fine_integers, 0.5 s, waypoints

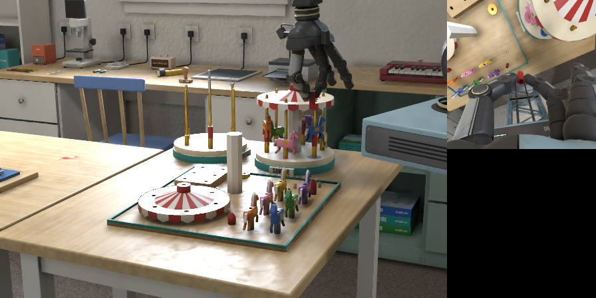R 455 46 254, -2 -10 -99, -11 -99 10, 9, tips 0 -18 175, 30 103 173, 0 14 177, -30 102 174. Base. Camera -646 1410 575, 70 -67 -26, -70 -72 -1
45464,4626,25442,30328,-1627,-150,861,0,-1831,17522,3035,10289,17322,0,1359,17748,-3034,10178,17360,0,0,0

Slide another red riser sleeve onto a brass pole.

55152,3016,29641,29637,6736,250,0,0,-809,17118,3034,9663,17532,0,-296,17051,-3034,10028,17352,-22,0,-1
